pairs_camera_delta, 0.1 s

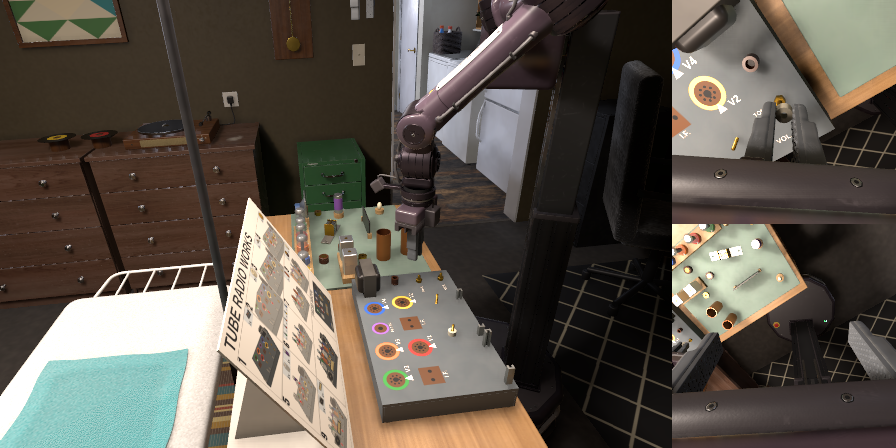R 72 -551 1095, 5 89 46, 37 -45 81, 110. L 171 60 903, 5 88 46, 55 -41 73, 14. Base. Camera 595, -5 -89 -46

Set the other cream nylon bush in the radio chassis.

R: position x=+0 y=+0 z=+0 rotation rx=+0.0 ry=+0.0 rz=+0.0 | L: position x=+18 y=+22 z=-42 rotation rx=-1.1 ry=-20.5 rz=-10.8 grip=-14 | base forward=+0 left=+0 turn_left=+0.0
